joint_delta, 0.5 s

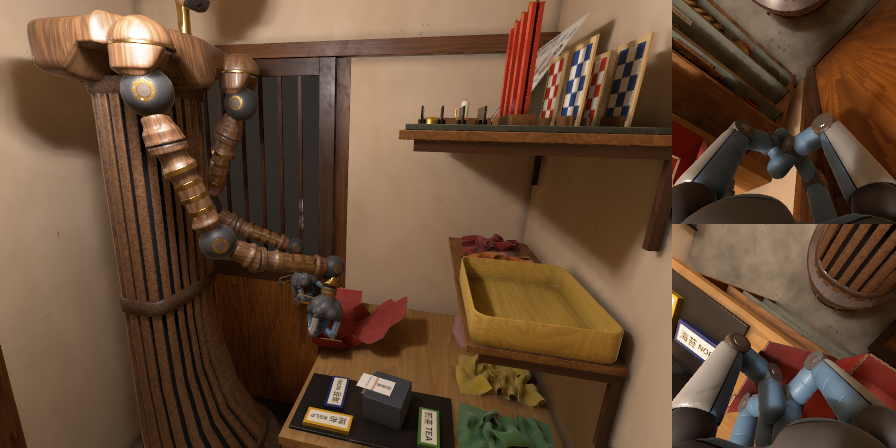R joints -32 14 -9 62 -11 -93 -35, 477 -9 872, -8 -36 -93, 21 90 -37, 135, tips 0 -13 95, 3 2 81, -1 142 159, -15 -1 83. L joints 8 -27 13 95 14 -56 -30, 317 365 819, 24 -2 -97, -97 7 -24, 109, tips 0 -10 120, -8 -7 135, -1 -138 162, 7 2 156. Torso joints 724. Base. Camera 815 -1073 1624, -25 93 -26, 97 26 2

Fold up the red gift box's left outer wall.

R491521495456492492517483t500504567i508501446m503496502r501504440 L444522488600430287476524t500521545i520505392m504496497r510498489 B500500500
